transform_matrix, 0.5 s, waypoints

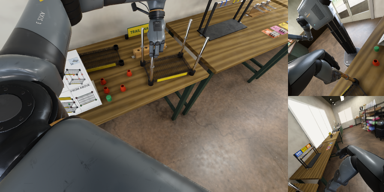R 466 -345 410, 59 61 -53, 72 -70 0, 96, tips 17 -13 122, 29 106 123, 6 107 125, -18 107 121. L 561 229 236, 2 1 -100, 83 56 2, 7, tips 17 -35 124, 24 -58 125, 6 -59 125, -13 -41 65. Base. Camera 111 32 643, 47 25 -85, 47 -88 0
right matrix: 0.369 0.719 0.589 0.466 0.385 -0.695 0.607 -0.345 0.846 0.003 -0.533 0.410; gripper: 0.096; thumb: 0.017 -0.013 0.122; index: 0.029 0.106 0.123; middle: 0.006 0.107 0.125; ring: -0.018 0.107 0.121
left matrix: -0.557 0.830 0.016 0.561 0.831 0.557 0.011 0.229 0.000 0.019 -1.000 0.236; gripper: 0.007; thumb: 0.017 -0.035 0.124; index: 0.024 -0.058 0.125; middle: 0.006 -0.059 0.125; ring: -0.013 -0.041 0.065
base: 0.000 0.000 0.000

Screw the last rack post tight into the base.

right matrix: 0.368 0.719 0.590 0.466 0.385 -0.695 0.607 -0.345 0.846 0.003 -0.533 0.411
left matrix: -0.086 0.996 0.019 0.562 0.996 0.086 0.012 0.228 0.011 0.020 -1.000 0.237; gripper: 0.000; thumb: 0.019 -0.057 0.114; index: 0.023 -0.044 0.120; middle: 0.006 -0.046 0.119; ring: -0.013 -0.041 0.059
